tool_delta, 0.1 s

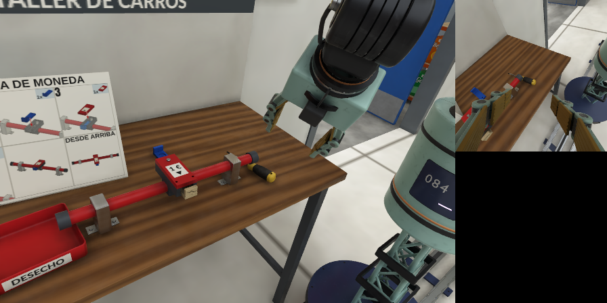R 185 322 576, 3 80 59, 88 26 -39, 96. Base. Camera 1420, 7 55 83, 99 -12 0

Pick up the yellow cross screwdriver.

R505508536517518487467
